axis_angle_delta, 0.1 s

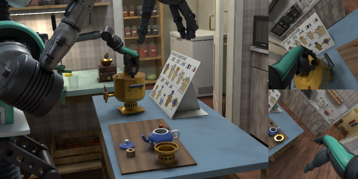R 365 -470 468, 1 0 -100, 100 1 1, 96, tips 15 -12 123, 21 106 124, 4 106 125, -13 107 122, -28 104 102. L 606 280 220, 1 0 -100, -99 12 -1, 2, tips 4 -34 125, 26 -58 126, 7 -45 69, -10 -42 61, -22 -41 56. Base. Camera -4 -1128 546, 39 88 -26, 91 -41 -5

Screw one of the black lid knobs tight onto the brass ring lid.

right position: 0.1 0.0 0.0
left position: 0.1 0.0 -0.1; gripper: 0.1; thumb: -0.4 0.0 0.0; index: 0.4 -0.2 0.0; middle: 0.0 0.0 -0.1; ring: 0.0 0.0 0.0; little: 0.0 0.0 0.0
base: 0.0 0.0 0.0
